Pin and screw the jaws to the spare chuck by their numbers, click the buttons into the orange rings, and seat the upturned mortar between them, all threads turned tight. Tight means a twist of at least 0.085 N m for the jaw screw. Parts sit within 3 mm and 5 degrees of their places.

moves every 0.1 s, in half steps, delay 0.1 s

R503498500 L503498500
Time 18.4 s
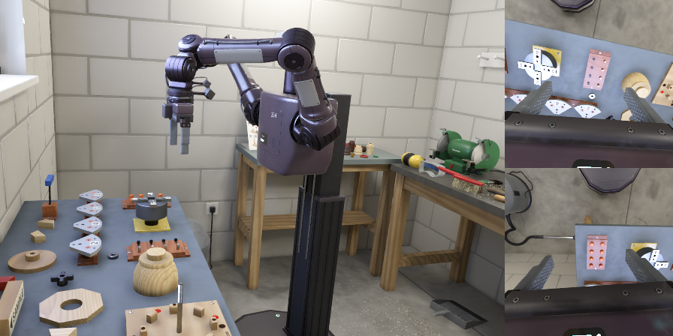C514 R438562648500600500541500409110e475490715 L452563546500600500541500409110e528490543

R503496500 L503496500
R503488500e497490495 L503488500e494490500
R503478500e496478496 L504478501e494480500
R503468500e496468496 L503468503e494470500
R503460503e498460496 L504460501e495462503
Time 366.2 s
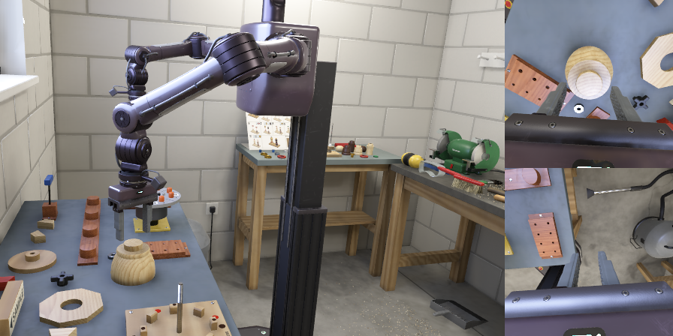C514 R392576664500600500470500595028e445489713 L433609498500600500436500423066e493498480

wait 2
L503508497
L503518497
L503524500
L504524501
L503518500
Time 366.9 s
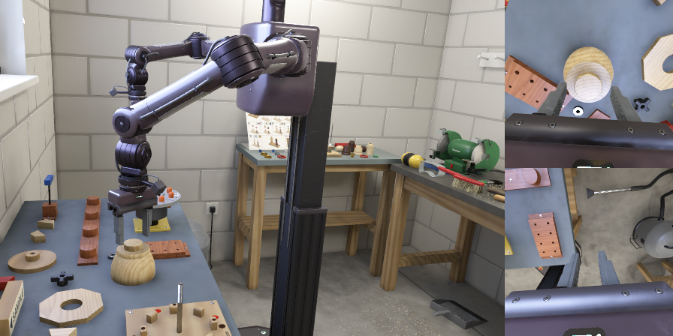C514 R392576664500600500470500595028e445489713 L433612497500600500436500423066e493500481

L503510500
L503504500
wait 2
L503498500500500500460
L503498500500500500460
L503498500500500500460
hold
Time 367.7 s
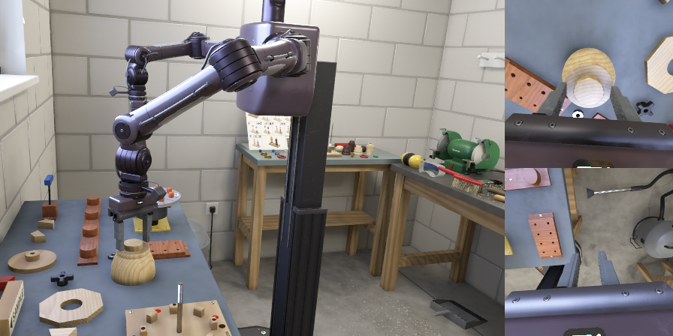C514 R392576664500600500470500595028e445489713 L433615497500600500436500423066e492502481

hold
L503500500500500500460
L503500500500500500490
L503500500500500500490
L503496500500500500490
L503482500
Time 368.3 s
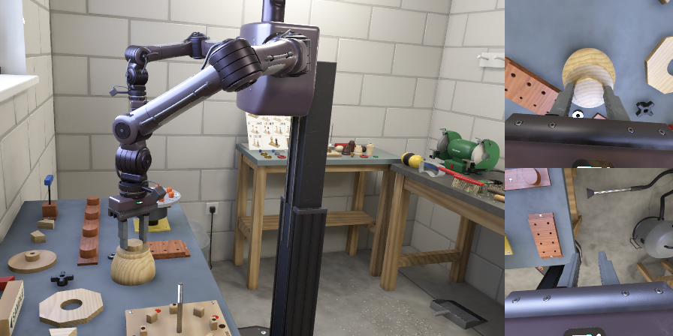C514 R392576664500600500470500595028e445489713 L433615497500600500436500423045e492502481

L501460501
L499436507
L501416514
L500406527e507460495
Re494502495 L498406544e496460502
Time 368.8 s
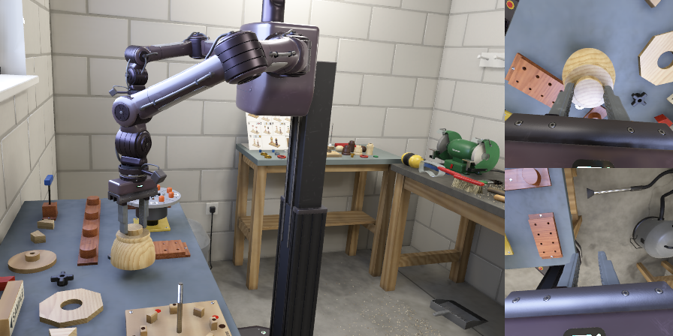C514 R392576664500600500470500595028e445489713 L433602499500600500436500423045e495496479

L498416560e484466509
L496426574e473470516
L494438585e459466525
L494452594e455462530
L493462598e446460540
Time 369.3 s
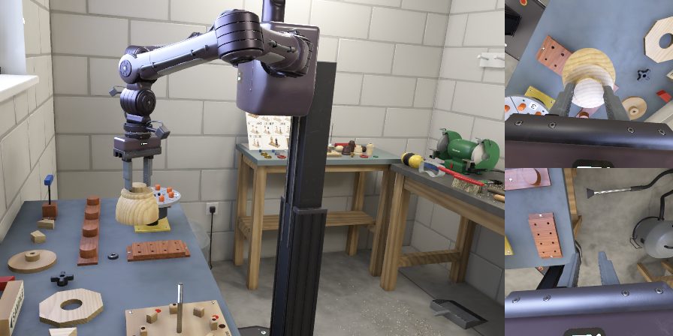C514 R392576664500600500470500595028e445489713 L431581516500600500436500423045e492486482

L494472599e442472544
L495480602e440480549
L496488604e438476560
L493492604e437480567
L493498601e440498567
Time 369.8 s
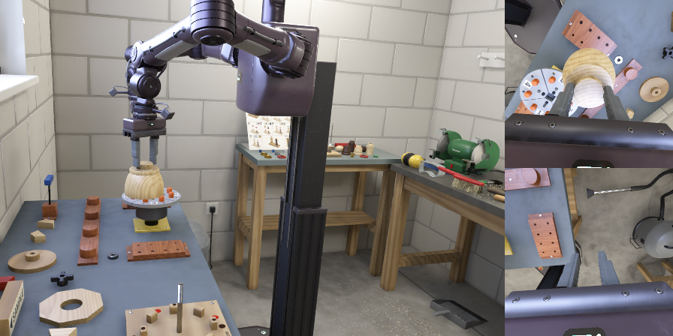C514 R392576664500600500470500595028e445490713 L429574547500600500436500423045e473477498

L495508602e443512567
L494514599e446516573
L494518591
L496522577
L499524552
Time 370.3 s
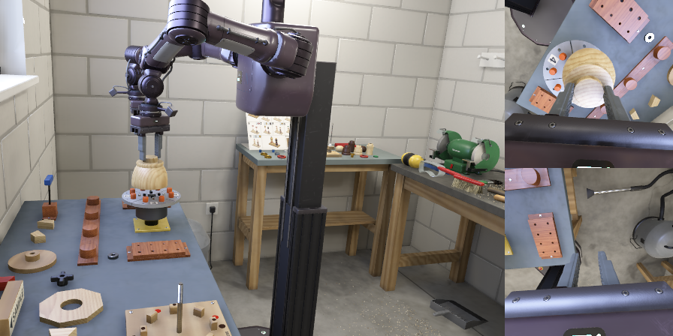C514 R392576665500600500470500595028e445490713 L426578574500600500436500423045e459481517

L500522530
L503514511
hold
hold
hold
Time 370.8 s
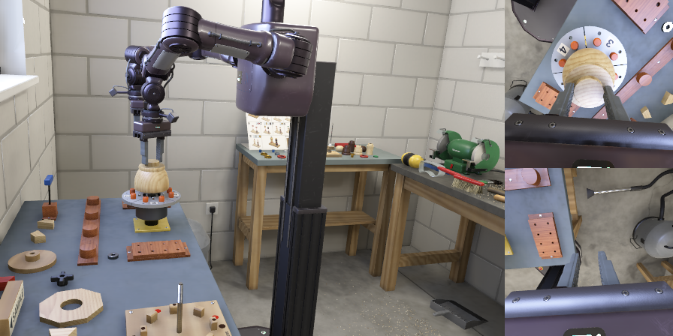C514 R392576664500600500470500595028e445490713 L426583580500600500436500423045e457484520

hold
hold
L504504498
L503510497
L503508497
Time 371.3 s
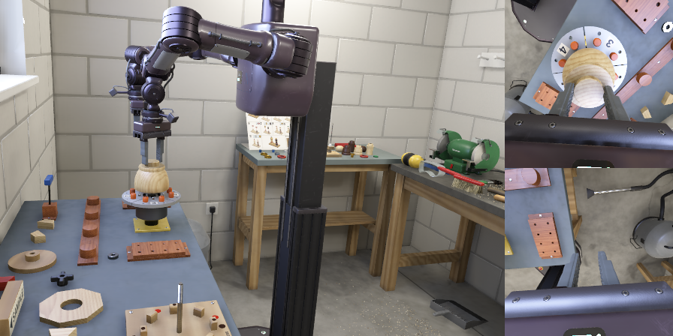C514 R392576665500600500470500595028e445490713 L426584580500600500436500423045e457485520

L504504498
L503504500
L503502500
L503500500
hold
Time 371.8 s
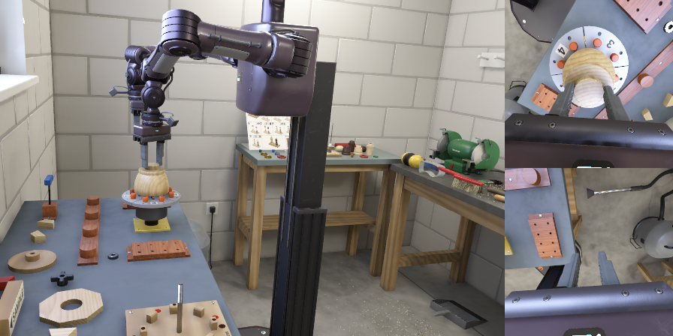C514 R392576664500600500470500595028e445490713 L426586580500600500436500423045e457486520

hold
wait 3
L505496497
hold
hold
hold
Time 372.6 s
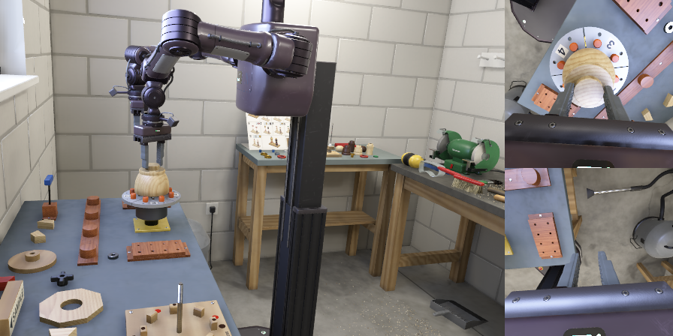C514 R392576664500600500470500595028e445490713 L426586580500600500436500423045e457486520

L501504499
L501512499
L504512498
L504508498
L504504498
L504502498
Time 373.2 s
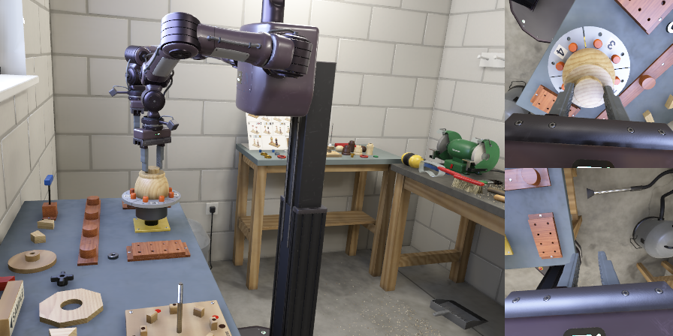C514 R392576665500600500470500595028e445490713 L426589580500600500436500423045e457487520

hold
hold
L501502499500500500521
hold
hold
hold
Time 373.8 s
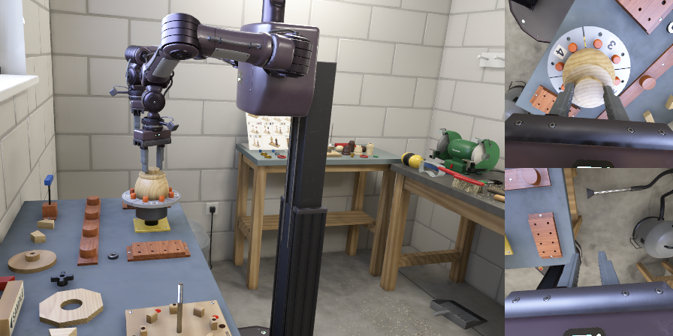C514 R392576664500600500470500595028e445490713 L426589580500600500436500423046e457488521

hold
L504498498
L506486500
L504466498e503474500
L503446497
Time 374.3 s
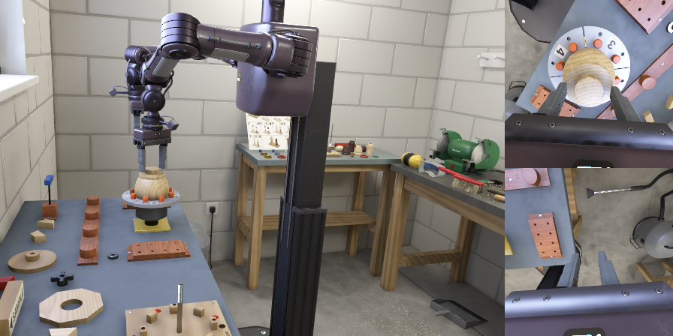C514 R392576664500600500470500595028e445490713 L426587580500600500436500423066e457487521

L504430498
L503428500e510448501
L501438499e510444506
L504460498e507464507
L504484498e502490504
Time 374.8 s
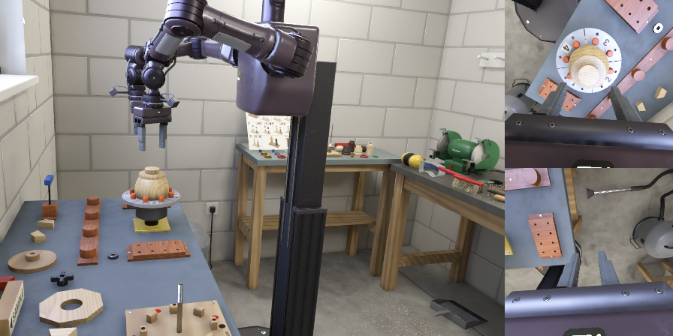C514 R392576665500600500470500595028e445489713 L426570580500600500436500423066e460473520

hold
hold
hold
L504498498
hold
hold
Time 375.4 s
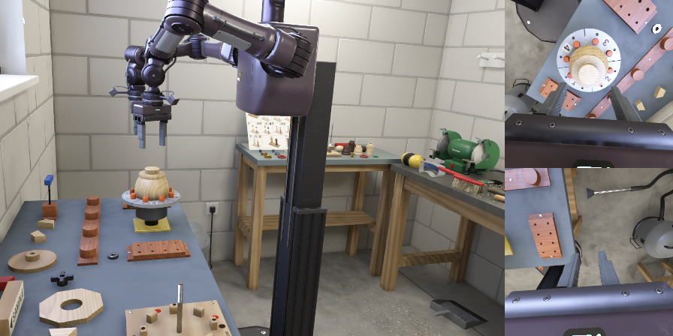C514 R392576664500600500470500595028e445489713 L426570580500600500436500423066e460473520

hold
hold
hold
hold
hold
